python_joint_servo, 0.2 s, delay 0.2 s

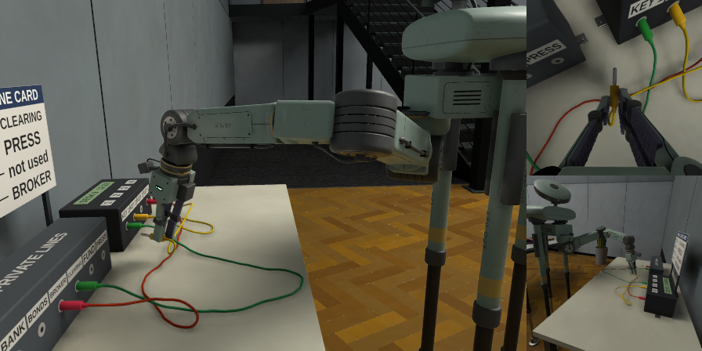R joints -63 108 92 102 76 67 -13, 789 59 75, 29 -14 -95, -44 -90 0, 14. Torso joints 618. Base. Camera 567 922 417, 0 -97 -25, -100 1 -2
arm.servo_j([-1.095, 1.894, 1.599, 1.773, 1.328, 1.161, -0.227])
arm.gripper.move(0.014)
torso.move(0.618)
base.move(0.000, 0.000, 0.000)

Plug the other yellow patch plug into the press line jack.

arm.servo_j([-1.082, 1.922, 1.666, 1.677, 1.370, 1.148, -0.458])
arm.gripper.move(0.000)
